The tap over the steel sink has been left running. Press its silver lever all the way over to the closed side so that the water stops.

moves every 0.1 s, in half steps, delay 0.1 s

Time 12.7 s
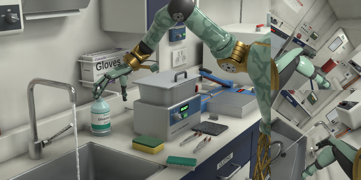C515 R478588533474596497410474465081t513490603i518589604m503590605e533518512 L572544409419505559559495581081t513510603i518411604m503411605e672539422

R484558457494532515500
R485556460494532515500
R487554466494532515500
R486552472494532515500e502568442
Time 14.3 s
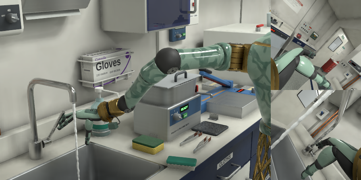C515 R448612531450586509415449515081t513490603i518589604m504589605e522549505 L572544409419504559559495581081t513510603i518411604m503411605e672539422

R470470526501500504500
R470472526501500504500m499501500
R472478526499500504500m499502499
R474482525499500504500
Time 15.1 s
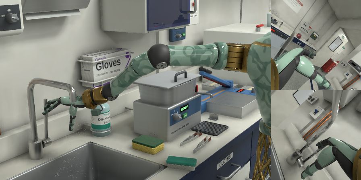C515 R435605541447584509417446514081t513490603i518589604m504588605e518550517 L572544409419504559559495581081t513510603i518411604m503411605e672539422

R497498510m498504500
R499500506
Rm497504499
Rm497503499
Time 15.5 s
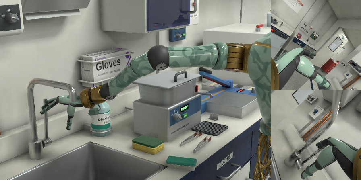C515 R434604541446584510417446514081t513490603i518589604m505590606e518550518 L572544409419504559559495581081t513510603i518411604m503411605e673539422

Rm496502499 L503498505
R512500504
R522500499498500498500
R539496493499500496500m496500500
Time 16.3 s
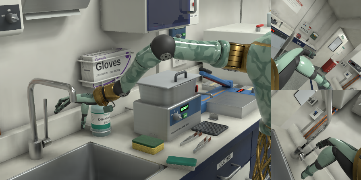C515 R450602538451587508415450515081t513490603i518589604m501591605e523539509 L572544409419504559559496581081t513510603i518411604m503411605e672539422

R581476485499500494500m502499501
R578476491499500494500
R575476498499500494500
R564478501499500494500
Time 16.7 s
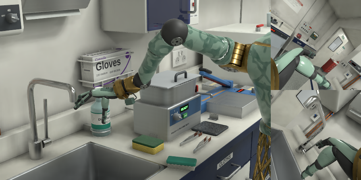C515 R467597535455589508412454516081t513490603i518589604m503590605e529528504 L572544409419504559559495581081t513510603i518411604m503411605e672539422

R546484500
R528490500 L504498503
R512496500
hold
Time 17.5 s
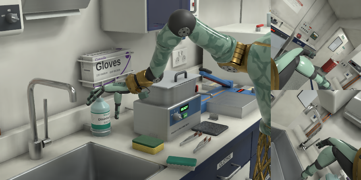C515 R473595535457590508412456516081t513490603i518589604m503590606e532525503 L572544409419505559559495581081t513510603i518411604m503411605e672539422

R505498505
hold
hold
hold
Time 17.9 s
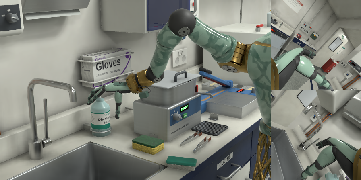C515 R474594535457590508412456516081t513490603i518589604m503590606e532524503 L572544409419504559559495581081t513510603i518411604m503411605e672539422

hold
hold
hold
hold
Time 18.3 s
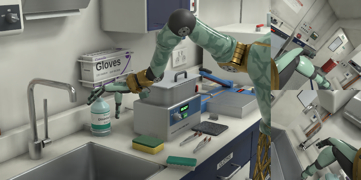C515 R474594535457590508412456516081t513490603i518589604m503590606e532524503 L572544409419505559559495581081t513510603i518411604m503411605e672539422

hold
hold
hold
hold
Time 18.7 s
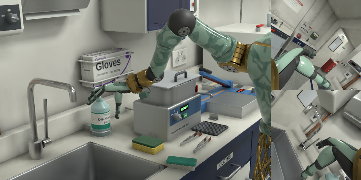C515 R474594535457590508412456516081t513490603i518589604m503590606e532524503 L572544409419504559559495581081t513510603i518411604m503411605e672539422

hold
hold
hold
hold
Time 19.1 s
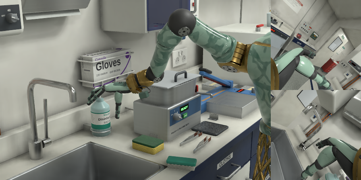C515 R474594535457590508412456516081t513490603i518589604m503590606e532524503 L572544409419504559559495581081t513510603i518411604m503411605e672539422

done
